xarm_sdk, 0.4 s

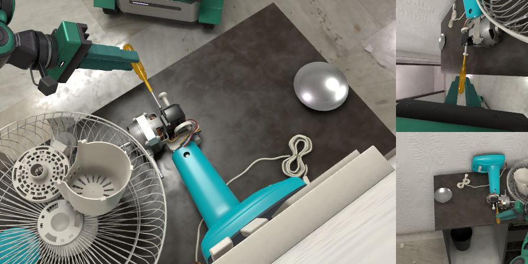R 977 147 86, -37 70 -61, 30 -53 -79, 17. Camera 1404 372 901, -34 -6 -94, -17 98 0
arm.set_servo_cartesian([976.8, 147.0, 86.0, -127.8, -1.0, 28.3])
arm.set_gripper_position(114)

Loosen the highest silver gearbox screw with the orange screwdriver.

arm.set_servo_cartesian([977.8, 153.2, 87.6, -160.1, -6.9, 34.7])
arm.set_gripper_position(0)
